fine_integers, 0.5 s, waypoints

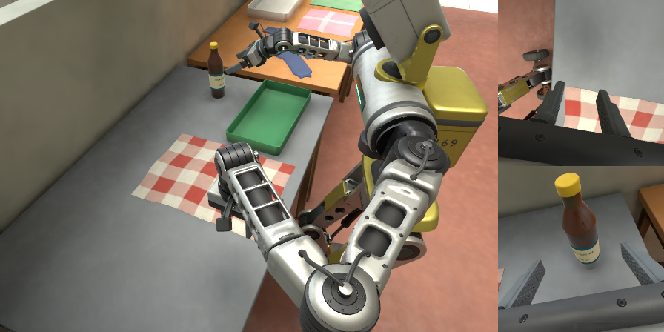R 456 -463 958, 82 -19 -54, -23 -97 0, 104. L 358 237 953, 0 0 -100, 93 -37 0, 44. Base. Camera 290 644 1582, 7 -69 -72, -100 -10 -1
45592,-46259,95801,26479,-3043,14391,10400,35800,23652,95301,-25960,-17672,-43,4404,0,0,0

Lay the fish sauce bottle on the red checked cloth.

46811,-47085,94202,26067,-3133,14976,11000,35486,24297,93228,-25380,-18506,-33,4704,-12,-2,2
